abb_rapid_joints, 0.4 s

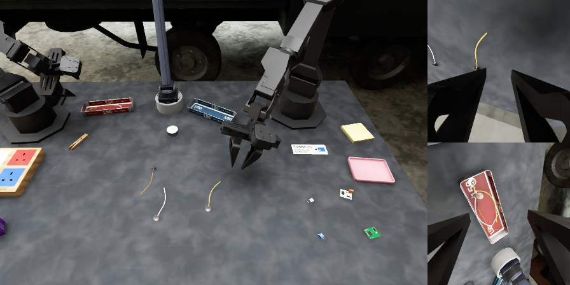R joints 61 -39 147 33 75 -28, 33 -296 129, -47 24 -85, -85 12 51, 60. L joints 41 -1 125 0 27 37, 365 206 84, 37 -32 -87, 13 95 -29, 26. Camera 774 111 614, -68 5 -73, 7 100 0
T_ROB_R: MoveAbsJ [61.1,-38.6,147.5,33.0,75.2,-28.1], vmax, fine, tool0;
T_ROB_R: g_MoveTo 59.8;
T_ROB_L: MoveAbsJ [40.8,-1.0,125.0,0.1,26.6,36.6], vmax, fine, tool0;
T_ROB_L: g_MoveTo 26.0;

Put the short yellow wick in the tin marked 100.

T_ROB_R: g_MoveTo 59.6;
T_ROB_L: MoveAbsJ [46.0,5.9,120.7,-7.6,25.3,19.1], vmax, fine, tool0;
T_ROB_L: g_MoveTo 26.1;
